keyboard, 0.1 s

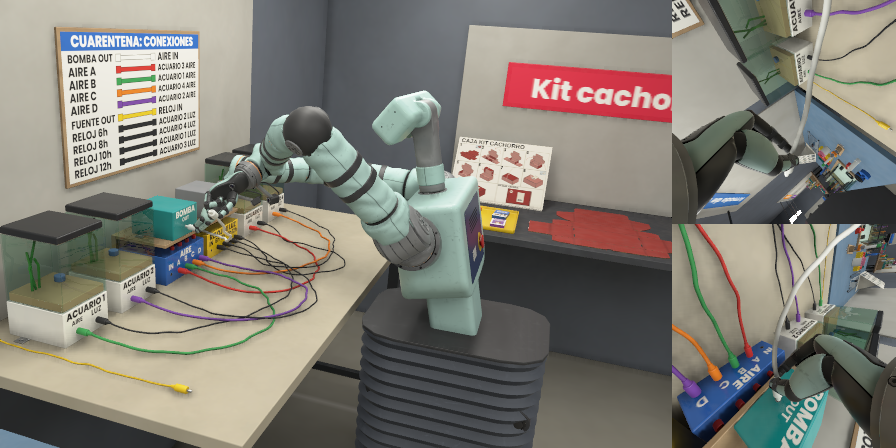R -332 536 1578, -54 71 45, -34 30 -89, 0, tips 13 31 103, 14 47 104, 5 38 53. L -226 391 1242, 0 37 -93, 98 -17 -7, 0, tips 13 -31 104, 13 -48 105, 6 -38 55. Base. Camera 1501, 2 30 95, 100 -7 0

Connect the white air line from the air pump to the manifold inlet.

R> a1 f1 w2 q2
